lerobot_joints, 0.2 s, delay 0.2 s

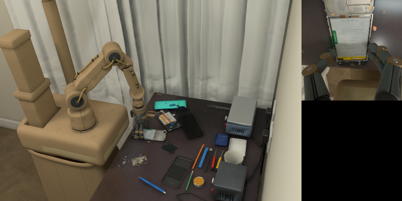R joints -37 42 127 -2 13 115, 256 152 765, 0 0 -100, 14 -99 0, 61, tips 0 -38 122, 10 37 123, -10 37 123. Torso joints 404. Camera 775 -833 1788, -34 72 -61, 93 36 -9
{"j1.pos": -37.3, "j2.pos": 42.1, "j3.pos": 126.6, "j4.pos": -2.2, "j5.pos": 12.8, "j6.pos": 114.9, "grip.pos": 57, "thumb_x.pos": 0.0, "thumb_y.pos": -37.9, "thumb_z.pos": 122.3, "index_x.pos": 9.7, "index_y.pos": 37.3, "index_z.pos": 123.2, "middle_x.pos": -9.7, "middle_y.pos": 37.3, "middle_z.pos": 123.2, "t1.pos": 403.8}

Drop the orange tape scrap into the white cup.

{"j1.pos": -39.4, "j2.pos": 40.2, "j3.pos": 120.7, "j4.pos": -5.0, "j5.pos": 22.0, "j6.pos": 115.2, "grip.pos": 57, "thumb_x.pos": 0.0, "thumb_y.pos": -37.8, "thumb_z.pos": 121.9, "index_x.pos": 9.7, "index_y.pos": 37.5, "index_z.pos": 123.3, "middle_x.pos": -9.7, "middle_y.pos": 37.1, "middle_z.pos": 123.2, "t1.pos": 403.8}
